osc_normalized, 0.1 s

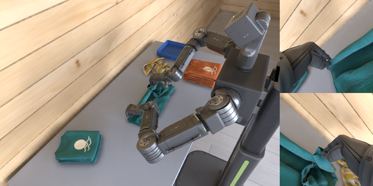R 544 -111 97, 34 0 -94, 94 0 34, 0, tips 12 34 103, 18 38 104, 3 41 107, -11 38 102, -23 39 92. L 554 141 53, 34 0 -94, -94 0 -34, 0, tips 12 -29 105, 19 -41 105, 1 -42 105, -11 -39 102, -23 -40 92. Base. Camera 55 787 981, 40 -61 -68, -86 -51 -5

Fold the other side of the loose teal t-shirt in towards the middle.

[0.006, 0.001, -0.009, 0.000, 0.000, 0.000, 1.00, 0.000, 0.000, 0.000, 0.000, 0.000, 0.000, 0.000, 0.000, 0.000, 0.000, 0.000, 0.000, 0.000, 0.000, 0.000, 0.000, 0.000, -0.005, 0.000, 0.000, 0.000, 1.00, 0.000, 0.000, 0.000, 0.000, 0.000, 0.000, 0.000, 0.000, 0.000, 0.000, 0.000, 0.000, 0.000, 0.000, 0.000, 0.000, 0.000, 0.000]
